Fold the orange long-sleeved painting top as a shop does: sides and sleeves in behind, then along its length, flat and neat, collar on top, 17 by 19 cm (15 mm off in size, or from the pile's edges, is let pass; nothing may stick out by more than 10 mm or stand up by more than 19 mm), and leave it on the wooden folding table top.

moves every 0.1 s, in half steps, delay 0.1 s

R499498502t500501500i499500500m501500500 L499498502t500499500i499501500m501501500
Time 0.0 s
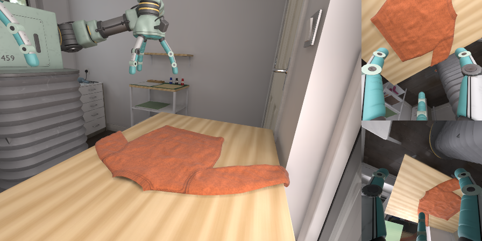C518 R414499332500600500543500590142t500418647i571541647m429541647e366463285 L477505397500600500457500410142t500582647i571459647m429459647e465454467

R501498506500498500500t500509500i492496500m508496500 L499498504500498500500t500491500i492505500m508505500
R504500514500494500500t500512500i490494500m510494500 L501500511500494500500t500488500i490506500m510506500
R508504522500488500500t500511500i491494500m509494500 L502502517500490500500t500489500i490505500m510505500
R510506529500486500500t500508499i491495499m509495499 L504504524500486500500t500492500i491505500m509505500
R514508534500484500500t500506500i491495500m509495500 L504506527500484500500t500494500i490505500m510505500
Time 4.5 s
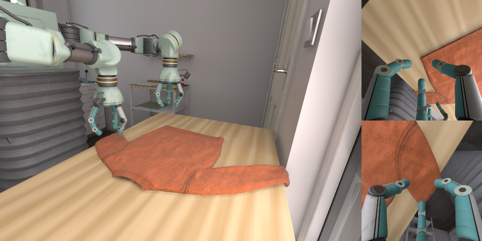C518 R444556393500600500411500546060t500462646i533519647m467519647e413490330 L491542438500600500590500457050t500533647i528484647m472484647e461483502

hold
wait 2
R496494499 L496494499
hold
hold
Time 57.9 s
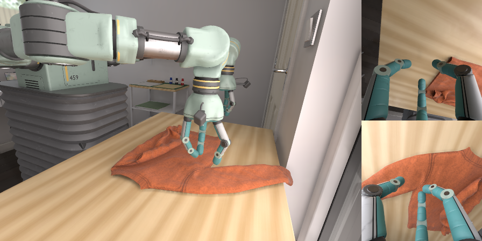C518 R518552348499600500426499568030t500452647i509505646m492505646e449491334 L547546430500600501554501416051t500533647i529483646m471484646e504485485

R527536496498506499500 L496490461498458499500
R521536496498506499500 L496490463498458499500
R515534497 L495490465500462500500
R510528498500504500500 L495490468500464500500
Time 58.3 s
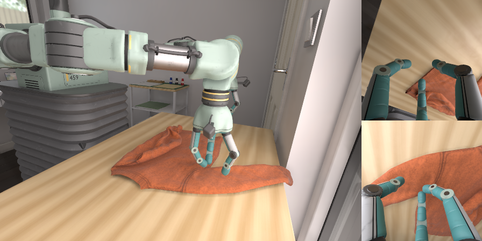C518 R523559347500600500429500570030t500452647i509505646m492505646e453495340 L547544424500600500574500432051t500533647i529483646m471484646e503485479

R504516498 L495492471500468500500
L494492475500470500500
L496494479500476500500
L495494483500480500500
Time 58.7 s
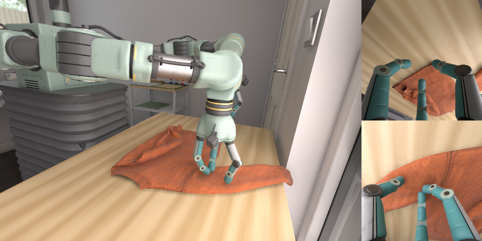C518 R524562347500600500430500571030t500452647i509505646m492505646e454497342 L546543418499600500585501448051t500533647i529483646m471484646e503485474

L496494489
hold
hold
hold
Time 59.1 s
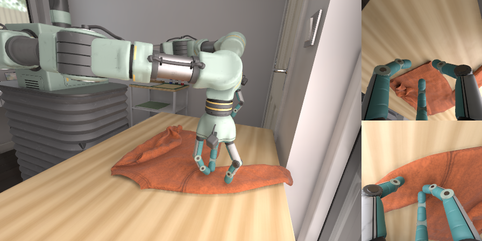C518 R524562347500600500430500571030t500452647i509505646m492505646e454497341 L546543416499600500589501454051t500533647i529483646m471484646e503485473

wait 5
R496498505
R497502507
R498506509
R498508509
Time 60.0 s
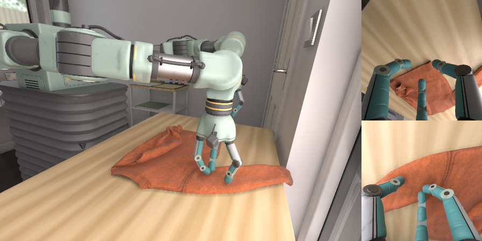C518 R524562348500600500430500571030t500452647i509505646m492505646e454497342 L546543416499600500589501454051t500533647i529483646m471484646e503485473

R498510506
R497510503 L497498500
R496510502
R496508502
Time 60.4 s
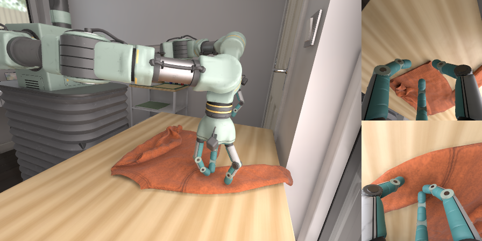C518 R525564348500600500430500571030t500452647i509505646m492505646e454498343 L546543417499600500589501454051t500533647i529483646m471484646e503485473

hold
hold
Rt500511500
Rt500518500
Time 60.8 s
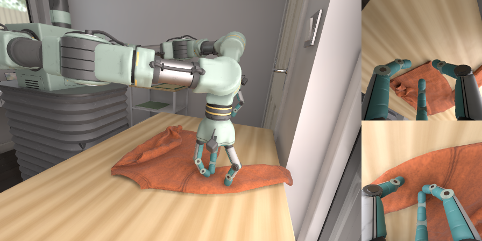C518 R525565349500600500430500571028t500453647i509505646m492505646e454499343 L546543416499600500589500454051t500533647i529483646m471484646e503485472

Rt500518500
Rt500513500
hold
hold
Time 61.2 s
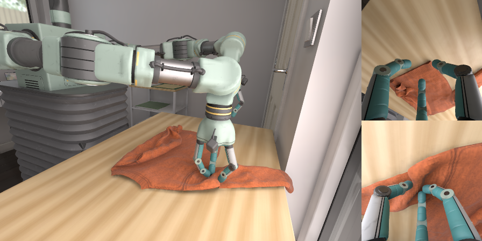C518 R525565349500600500430500571016t500472647i509505646m492505646e454499343 L546543416499600500589501454051t500533647i529483646m471484646e503485472

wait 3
Rt500512501
Rt500514500
R494502501t500515498
Rt500518495
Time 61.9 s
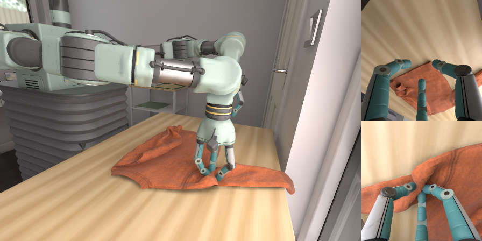C518 R525565348500600500430500571008t500484647i509505646m492505646e454499343 L546543416499600500589500454051t500533647i529483646m471484646e503485472

hold
hold
hold
hold
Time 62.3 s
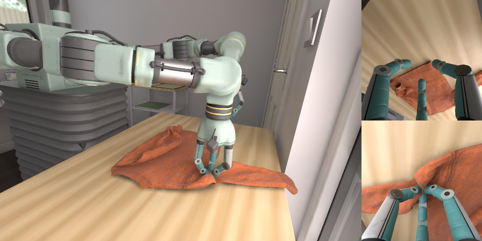C518 R525565348500600500430500571004t500492646i508507646m493508646e454499343 L546543416499600500589501454051t500533647i529483646m471484646e503485472

hold
R494492501500498500500
R493482502500496500500
R493470502500492500500
R492462504500492500500
R488456506500490500500
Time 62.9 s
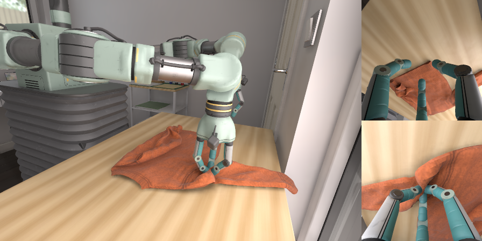C518 R525561349500600500427500569004t500493646i508508647m492508647e454496342 L546543416499600500589501454051t500533647i529483646m471484646e503485472

R484456507500490500500i500497500
R480454509500488500500
R476452511500488500500
R472454513500488500500
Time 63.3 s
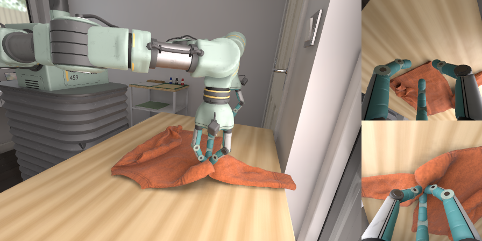C518 R522554350500600500423500564004t500493646i509508647m492508647e452491339 L546543416499600500589501454051t500533647i529483646m471484646e503485473

R466454516500486500500
R462460518500486500500
R460462521500486500500
R458468520502488501500
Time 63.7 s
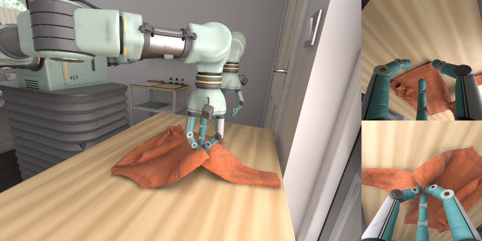C518 R517547353500600500418500557004t500493646i509508647m492508647e448486333 L546543416499600500589501454051t500533647i529483646m471484646e503485472

R457472522502488501500
R457478522502488501500
R457484522500488500500
R459488519500488500500
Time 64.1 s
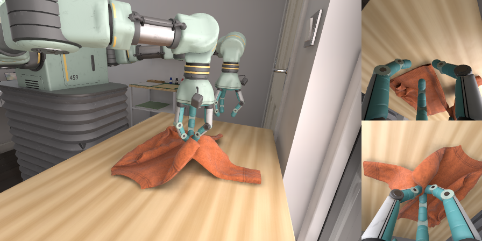C518 R509543357500600500414500551004t500493646i509508647m492508647e444483328 L546543416499600500589501454051t500533647i529483646m471484646e503485472

R463492517500490500500
R467494515500492500500
R473496514500494500500
R482498509
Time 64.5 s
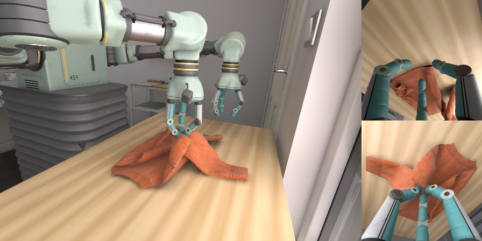C518 R504543359500600500412500547004t500493646i509508647m492508647e442483325 L546543416499600500589501454051t500533647i529483646m471484646e503485472

hold
hold
hold
hold
hold
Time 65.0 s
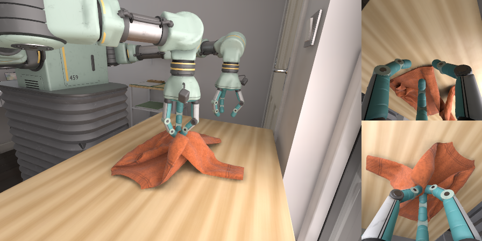C518 R503543360500600500411500546004t500493646i509508647m492508647e441483325 L546543416499600500589501453051t500533647i529483646m471484646e503485472

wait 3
L495502496
L493508489
L491516480
L489522476
L490526471
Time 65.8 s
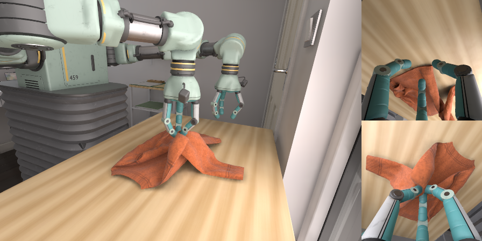C518 R503543360500600500411500546004t500493646i509508647m492508647e441483325 L545546413499600500588501453051t500533647i529483646m471484646e503487470

L488526470
R499498502 L488526470
L487524472
L490520477500498497500
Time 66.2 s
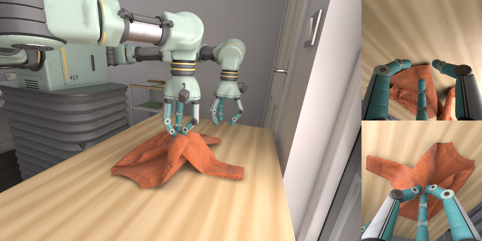C518 R503543360500600500411500546004t500493646i509508647m492508647e442483325 L544550408499600500589501453051t500533647i529483646m471484646e502490465

L489516481
L493508489
L495502496500500500500
L497498500
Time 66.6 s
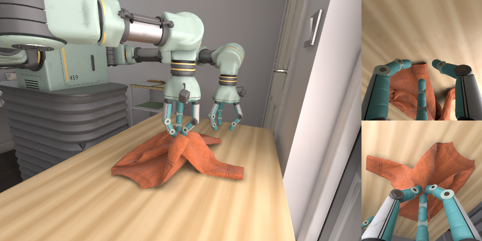C518 R503543360500600500411500546004t500493646i509508647m492508647e442483325 L543553406500600500589500454051t500533647i529483646m471484646e502491463

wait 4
L497498503
hold
hold
Lt500503500i516491501m485491501
Li518490502m483490502
Lt500502500i518490501m482490501
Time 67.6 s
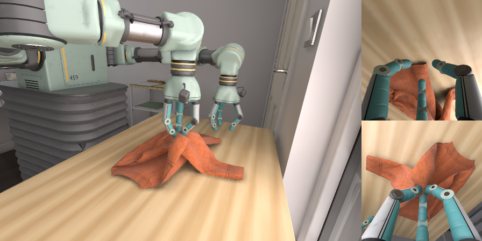C518 R503543360500600500411500546004t500493646i509508647m492508647e442483325 L543553406500600500589500454062t500535647i536479647m465480647e502491463

Li518490499m482490499
Li514492498m486492498
hold
Li504498499m496497499
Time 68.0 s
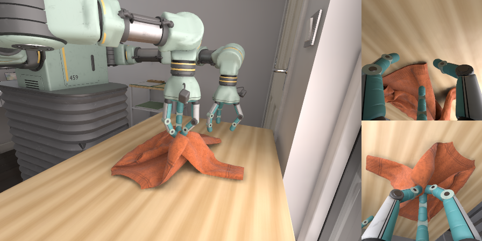C518 R503543360500600500411500546004t500493646i509508647m492508647e442483325 L543553406500600500589500454094t500536647i556468647m445468647e502491463

hold
hold
L493498497499504502500
L486498492500510503500
L480498486501516506500
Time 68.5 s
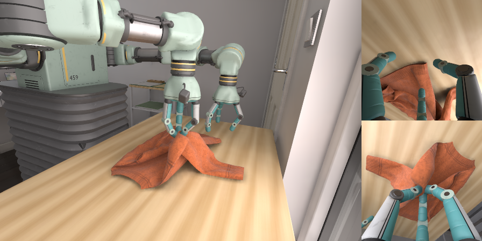C518 R503543360500600500411500546004t500493646i509508647m492508647e442483325 L542553405499600500588501452097t500536647i558467646m442467646e501492463

L475500483502520507500
L475504480502522510500
L474508479502524510500
L474510479504526511500
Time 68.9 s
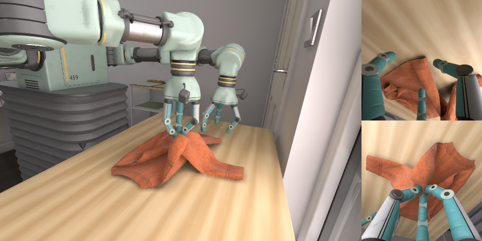C518 R503543360500600500411500546004t500493646i509508647m492508647e442483325 L539554402494600502581506442097t500536647i558467646m442467646e500492458

L472512480504528511500
L474516481504528511500
L477520484502526510500
L479526488
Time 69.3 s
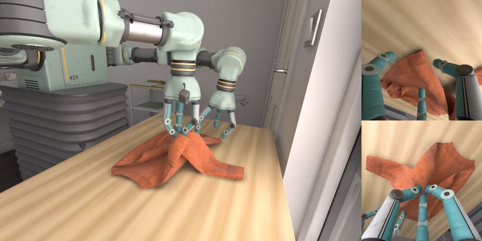C518 R503543360500600500411500546004t500493646i509508647m492508647e442483325 L535557398489599506570512429097t500536647i558467646m442467646e498493451

L482534491500508503500
L485536496
L488532498
L492520501
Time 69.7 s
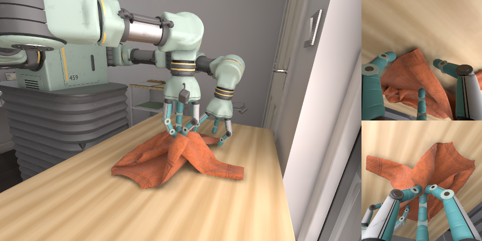C518 R503543360500600500411500546004t500493646i509508647m492508647e442483325 L532563396487599506567513427097t500536647i558467646m442467646e497497449

hold
hold
Lt500491500
L496500502t500490503
hold
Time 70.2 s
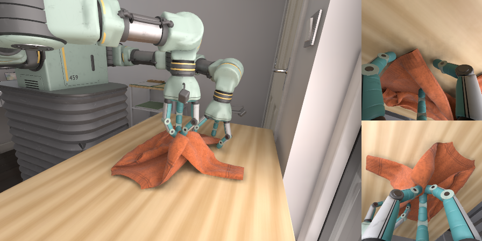C518 R503543360500600500411500546004t500493646i509508647m492508647e442483325 L532564396488599506567513427094t500531647i558467646m442467646e497498449

Lt500496502
hold
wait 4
R499496502 L492502501
L488500496
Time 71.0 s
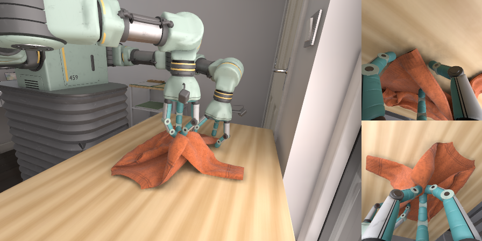C518 R503543360500600500411500546004t500493646i509508647m492508647e442483325 L532564396488599506567512427090t500525649i558467646m442467646e497497449

L485500490
L483498489
hold
L488498498
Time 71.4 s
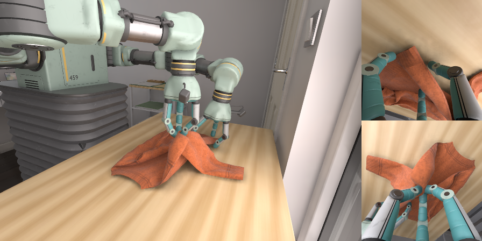C518 R503543360500600500411500546004t500493646i509508647m492508647e442483325 L531564394488599506567513427089t500524649i558467646m442467646e496498447

Lt500499501
Lt500496500
Lt500496500
Lt500496500
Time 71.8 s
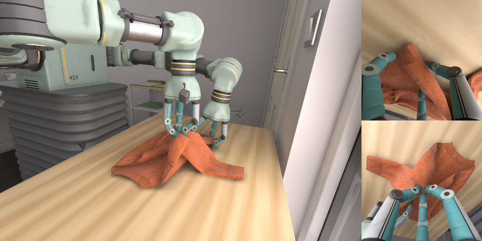C518 R503543360500600500411500546004t500493646i509508647m492508647e442483325 L530564394488599506567513427088t500521649i558467646m442467646e496498447

Lt500495500
Lt500494500
Lt500493500
L497498503
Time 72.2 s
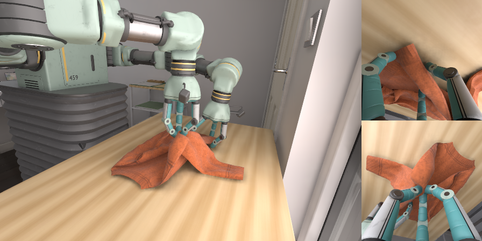C518 R503543360500600500411500546004t500493646i509508647m492508647e442483325 L530564394487599506567513427083t500515649i558467646m442467646e496498447

hold
hold
L497498500
L498496496
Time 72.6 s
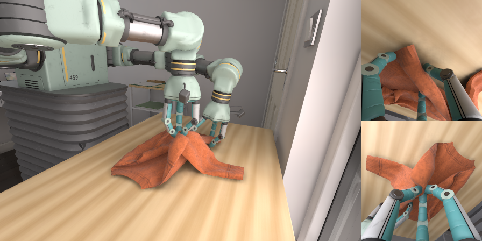C518 R503543360500600500411500546004t500493646i509508647m492508647e442483325 L530564394487599506567513427081t500511649i558467646m442467646e496498447

L499496492
L498496486
L497496485
L492496481
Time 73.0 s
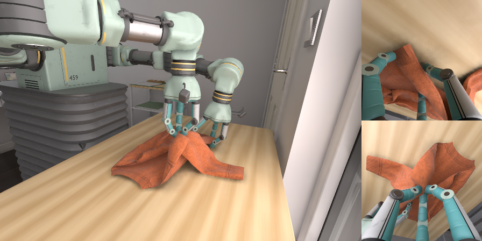C518 R503543360500600500411500546004t500493646i509508647m492508647e442483325 L531564391487599506567513427081t500511649i558467646m442467646e494498443

L488496480
L479496478
L477496481
L474496484
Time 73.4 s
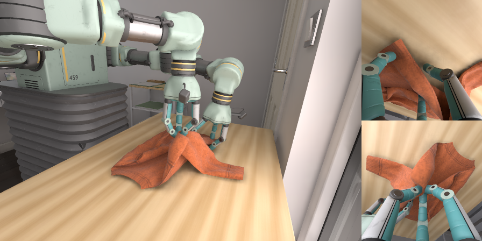C518 R503543359500600500411500546004t500493646i509508647m492508647e442483325 L529564387487599506567513427081t500511649i558467646m442467646e491498438

L478496492
L480496502
L481496511
L480496515
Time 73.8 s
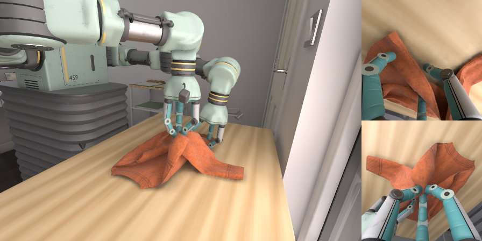C518 R503543359500600500411500546004t500493646i509508647m492508647e442483325 L526564386488599506567513427081t500511649i558467646m442467646e493498440

L481496518
L483496517
L487496516
hold
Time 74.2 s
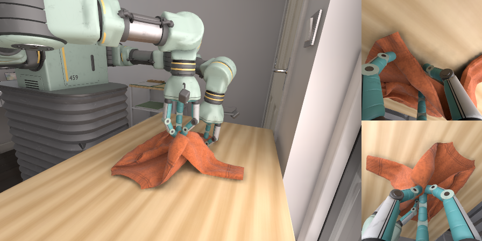C518 R503543360500600500411500546004t500493646i509508647m492508647e442483325 L523563388488599506567513427081t500511649i558467646m442467646e496497446

hold
hold
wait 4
L496496505
L494494508
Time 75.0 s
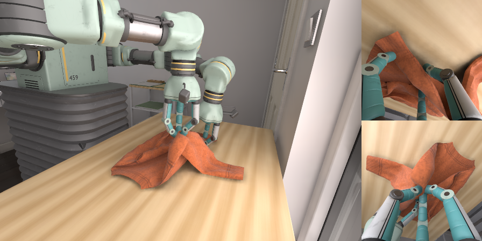C518 R503543360500600500411500546004t500493646i509508647m492508647e442483325 L523563388487599506567513427081t500511649i558467646m442467646e496497446

L494490511
L494488513
L494486513
L493484515
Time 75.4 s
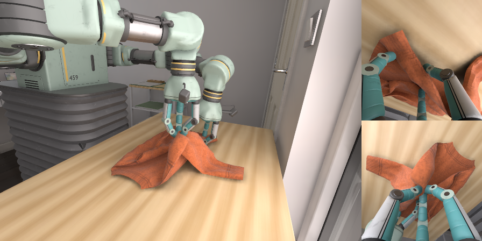C518 R503543360500600500411500546004t500493646i509508647m492508647e442483325 L522562390488599506567513427081t500511649i558467646m442467646e497496449

L493482512
L496482512
L497484510
L498486509
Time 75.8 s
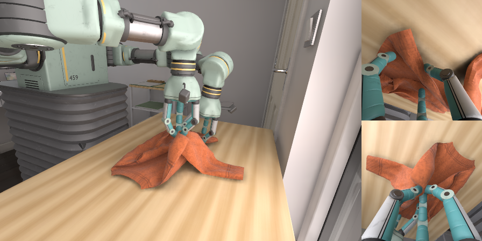C518 R503543360500600500411500546004t500493646i509508647m492508647e442483325 L522559392488599506567513427081t500511649i558467646m442467646e498494451

hold
hold
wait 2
L499498507e500512497
L503500513
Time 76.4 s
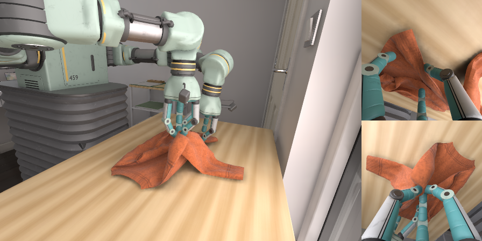C518 R503543360500600500411500546004t500493646i509508647m492508647e442483325 L522559392488599506567513427081t500511649i558467646m442467646e498494452

L506502521
L511502524
L511502527
L510504529500498500500
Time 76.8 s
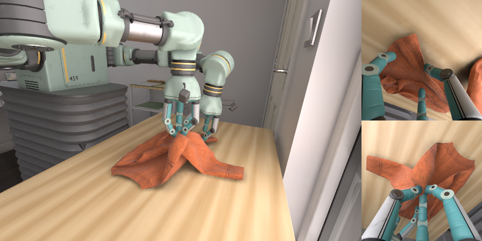C518 R503543360500600500411500546004t500493646i509508647m492508647e442483325 L524559396488599506567513427081t500511649i558467646m442467646e499495455

L511504527500494497500
L511504527500490497500
L513502526500486497500
L510500523500486497500
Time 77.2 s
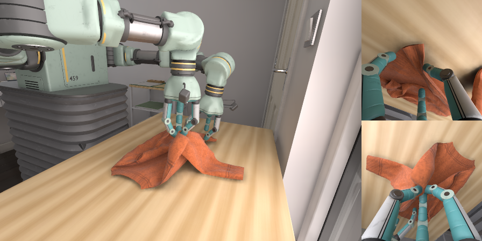C518 R503543360500600500411500546004t500493646i509508647m492508647e442483325 L526560400488599506571512430081t500511649i558467646m442467646e501496459

L509500520500488497500
L507500516501490496500
L506500515500492497500
L504498511500492497500
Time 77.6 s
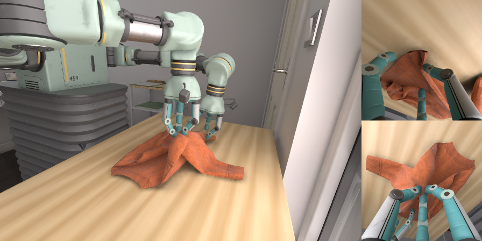C518 R503543360500600500411500546004t500493646i509508647m492508647e442483325 L528561403490599505576511435081t500511649i558467646m442467646e502496463

hold
hold
hold
L497498503i491505500m509505500
Li482510501m518510501
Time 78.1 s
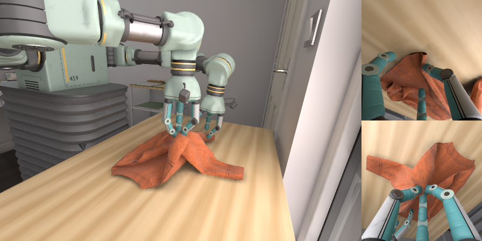C518 R503543360500600500411500546004t500493646i509508647m492508647e442483325 L529561403490599504577510437081t500511649i558467646m443467646e502496464

Li482510501m518510501
Li484509500m516509500
Li485508500m514509500
Li490506499m510506499
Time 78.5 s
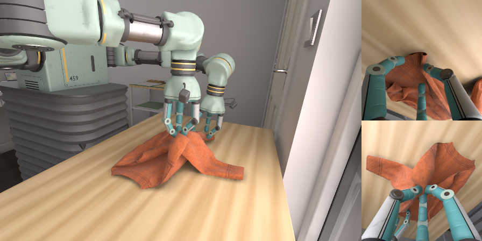C518 R503543360500600500411500546004t500493646i509508647m492508647e442483325 L529561403490599504577510437050t500511649i538478647m463478647e502496464

hold
hold
hold
L499494504
L501492506
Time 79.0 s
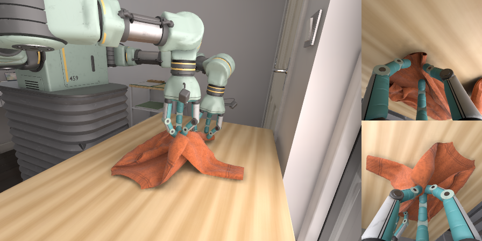C518 R503543360500600500411500546004t500493646i509508647m492508647e442483325 L529561404490599504577510437038t500511649i530483646m470483646e502496464

L501492508
L501492508
L501494508
hold
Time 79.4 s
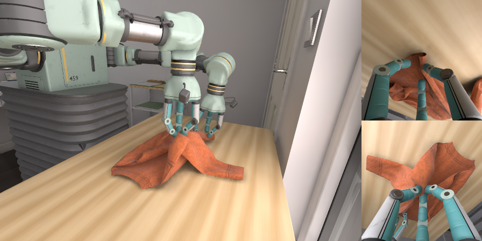C518 R503543360500600500411500546004t500493646i509508647m492508647e442483325 L529560405490599504577510437038t500511649i530483646m470483646e502495465

hold
hold
Lt500490493i491505500m508505500
Li493504502m507504502
Lt500492495i491505501m509505501
